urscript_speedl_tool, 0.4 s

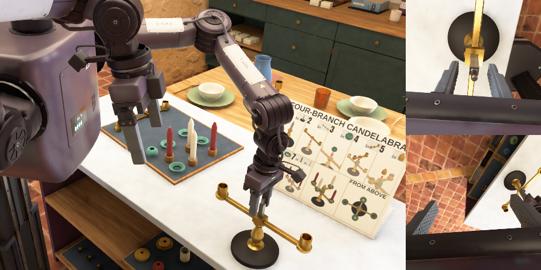R -72 371 589, 19 98 -3, 13 0 99, 110. L 192 708 811, 0 100 0, -68 0 -73, 44. Base. Camera 866, 3 52 85, 100 -6 0

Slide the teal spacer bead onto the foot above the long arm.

speedl(in_tool([0.000, 0.001, 0.000, 0.00, 0.00, 0.00]), a=5) # right
rq_move(0) # right
speedl(in_tool([-0.181, -0.033, -0.086, 0.01, 0.01, -0.32]), a=5) # left
rq_move(153) # left
set_base([0.000, 0.000, 0.000])
